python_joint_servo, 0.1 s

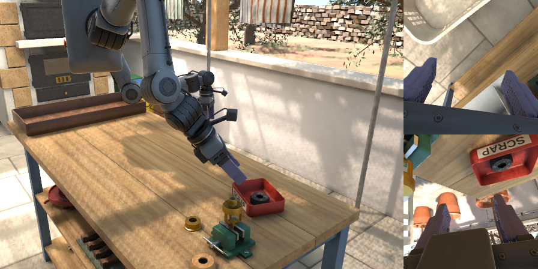R joints -20 128 -71 109 41 -2 -62, 295 -673 950, 64 -12 -76, 18 98 0, 66. L joints 14 -2 -5 88 18 -98 132, 525 210 778, 7 -6 -100, -58 -82 1, 94. Torso joints 419. Camera -47 -1444 1370, 29 89 -36, 95 -31 1
right.servo_j([-0.348, 2.234, -1.238, 1.909, 0.718, -0.038, -1.083])
right.gripper.move(0.066)
left.servo_j([0.253, -0.031, -0.093, 1.530, 0.320, -1.718, 2.312])
left.gripper.move(0.094)
torso.move(0.419)

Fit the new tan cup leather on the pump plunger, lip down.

right.servo_j([-0.328, 2.212, -1.407, 1.806, 0.887, 0.114, -1.129])
right.gripper.move(0.070)
left.servo_j([0.253, -0.031, -0.093, 1.527, 0.319, -1.716, 2.312])
torso.move(0.420)
